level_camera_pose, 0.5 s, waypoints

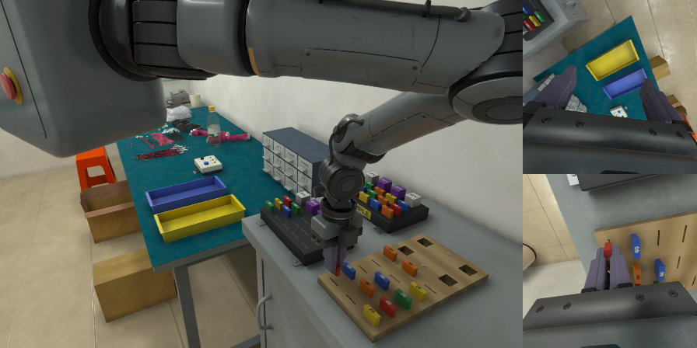R 139 485 548, 0 100 0, 90 0 44, 9. L -253 135 902, 0 100 0, -97 0 24, 94. Base. Camera 550, -1 44 90, 100 3 0
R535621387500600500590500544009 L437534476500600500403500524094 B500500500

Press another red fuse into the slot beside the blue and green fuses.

R525611407500600500590500544000
